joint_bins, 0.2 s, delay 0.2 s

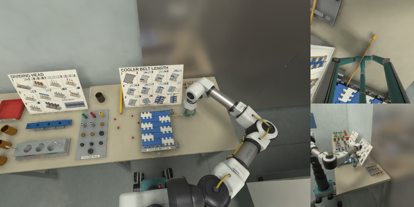R joints 77 59 -77 100 -99 92 42, 500 -274 32, 0 -2 -100, -100 3 -1, 4, tips 0 -10 199, 8 4 199, -4 4 199. Torso joints 364. Base. Head -6 60. Camera 69 -16 993, 49 -5 -87, -10 -99 0

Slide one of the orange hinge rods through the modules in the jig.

128 118 128 129 127 130 138 0 128 128 128 128 128 128 128 128 128 128 128 128 128 128 128
